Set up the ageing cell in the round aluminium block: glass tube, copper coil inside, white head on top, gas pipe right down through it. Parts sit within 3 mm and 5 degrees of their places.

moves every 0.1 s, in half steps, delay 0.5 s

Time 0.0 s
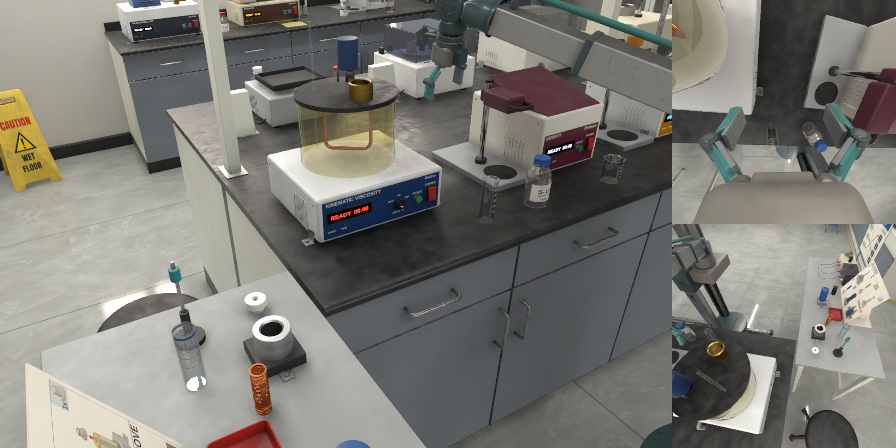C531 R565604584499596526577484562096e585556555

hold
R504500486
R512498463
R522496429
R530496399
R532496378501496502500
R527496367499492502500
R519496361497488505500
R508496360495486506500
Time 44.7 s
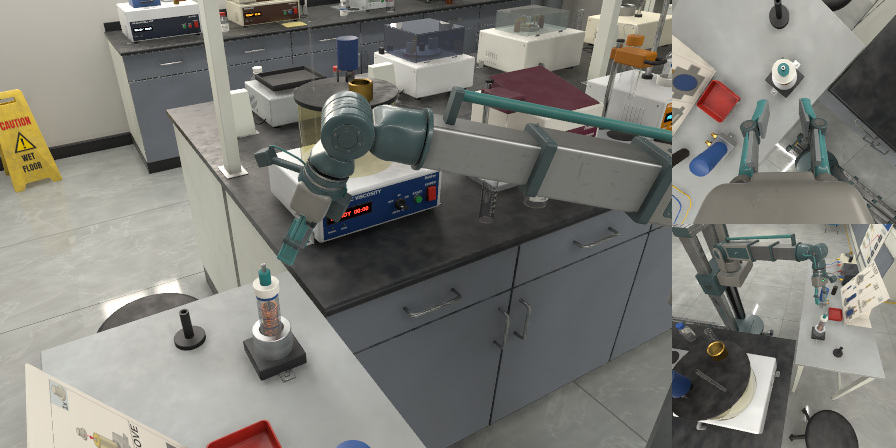C531 R483612422461591514534500594047e531566414

hold
hold
hold
hold
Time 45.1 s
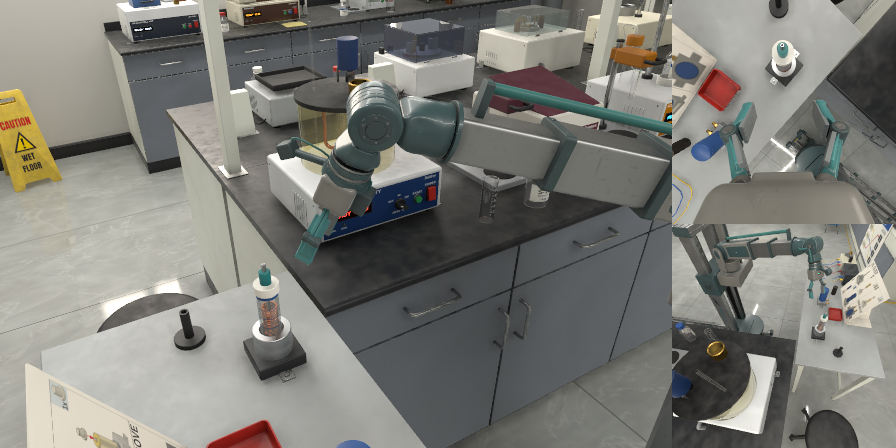C531 R488610420461591514534500594072e534565413

hold
hold
hold
hold
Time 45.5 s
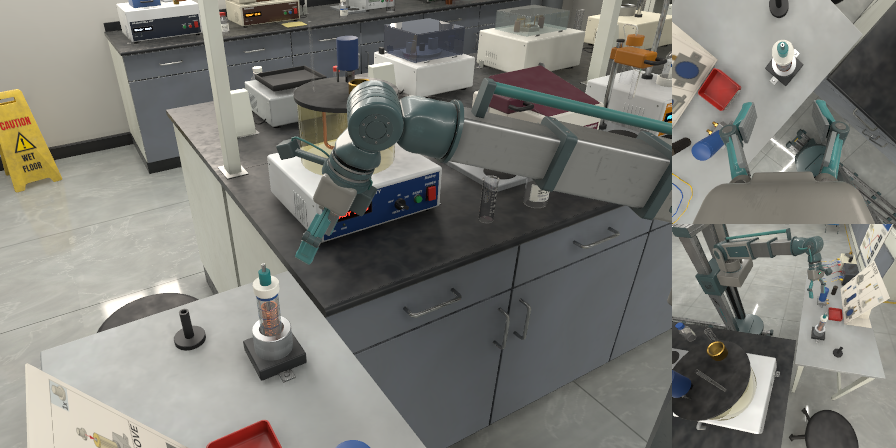C531 R488610420461591514534500594072e534565413

hold
hold
hold
hold
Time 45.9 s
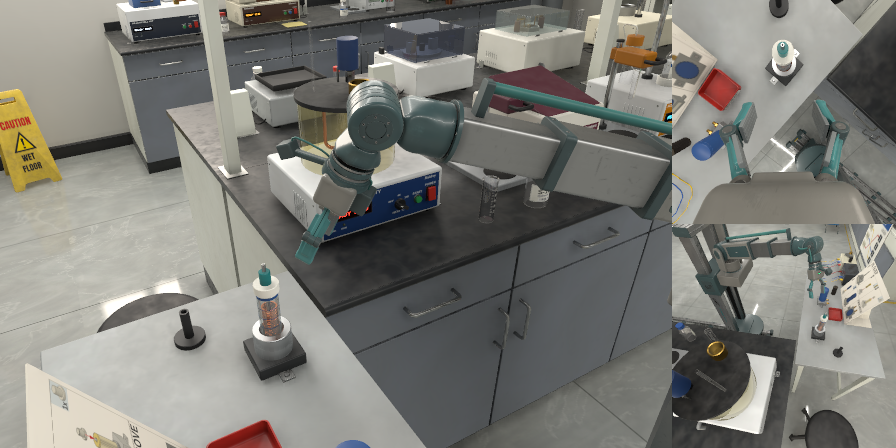C531 R488610420461591514534500594072e534565413

done
